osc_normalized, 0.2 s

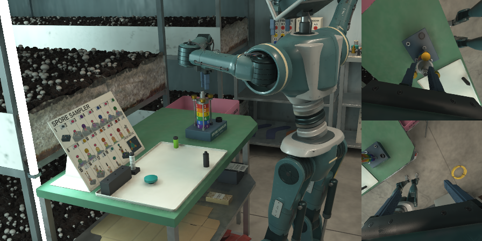R 354 -325 1316, 0 0 -100, 0 -100 0, 110. L 515 35 1102, 1 0 -100, -90 43 -1, 32. Base. Camera -866 1485 1653, 69 -64 -34, -69 -72 -6

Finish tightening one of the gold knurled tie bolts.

[0.000, 0.000, 0.000, 0.000, 0.000, 0.000, -1.00, 0.023, 0.019, 0.000, 0.001, -0.012, 0.560, 0.43, 0.000, 0.000, 0.000]
